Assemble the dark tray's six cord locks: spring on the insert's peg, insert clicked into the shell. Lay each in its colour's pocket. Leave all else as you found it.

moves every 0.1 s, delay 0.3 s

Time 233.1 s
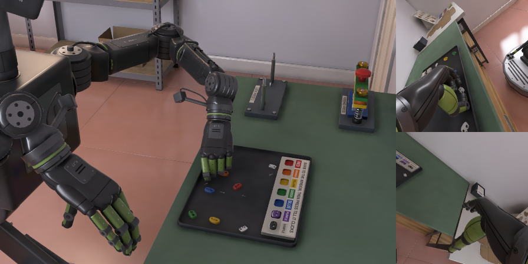C531 R461643421500600500594500466096t515488623i521606624m504606625r487607622l472604602e384626384 L506695531499600497513503599011t517471606i518435608m506457574r490460566l479461560e477643621

hold
hold
hold
Li500501500
Lt500501501
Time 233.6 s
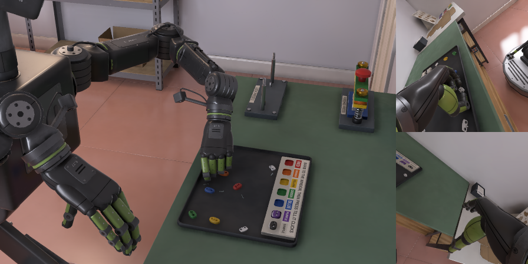C531 R461643421500600500594500466096t515488623i521606624m504606625r487607622l472604602e384626384 L506695531499600497513503599011t518471606i518435608m506457574r490460566l479461560e477643621

hold
L499498500
L499496500
hold
Lt500499499
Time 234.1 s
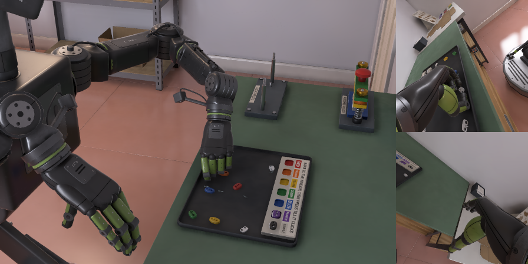C531 R461643421500600500594500466096t515488623i521606624m504606625r487607622l472604602e384626384 L506694531499600497513503599010t518471606i518435608m506457574r490460566l479461560e477643621

hold
hold
hold
hold
hold
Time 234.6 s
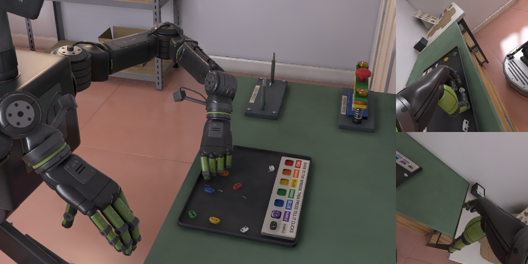C531 R461643421500600500594500466096t515488623i521606624m504606625r487607622l472604602e384626384 L506694531499600497513503599010t518471606i518435608m506457574r490460566l479461560e477643621

hold
hold
hold
hold
hold
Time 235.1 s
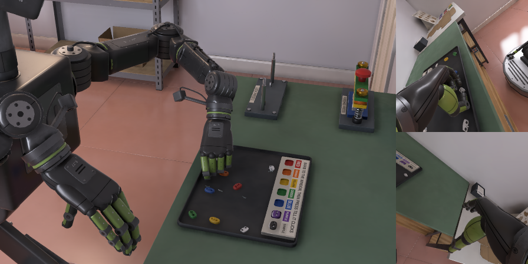C531 R461643421500600500594500466096t515488623i521606624m504606625r487607622l472604602e384626384 L506694531499600497513503599010t518471606i518435608m506457574r490460566l479461560e477643621

hold
hold
hold
hold
hold
